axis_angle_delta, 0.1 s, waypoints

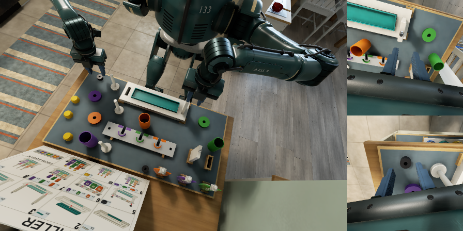R 347 -303 819, 0 0 -100, -25 97 0, 44. L 410 123 950, 0 0 -100, 1 100 0, 28. Base. Camera 702 63 1416, -41 2 -91, -28 95 14

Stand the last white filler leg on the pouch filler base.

right position: 0.1 0.1 0.1; rotation: -0.89 -0.44 -0.11 0.3
left position: 10.3 4.6 0.7; rotation: -0.43 0.77 0.46 0.5; gripper: 3.2
base: 0.0 0.0 0.0
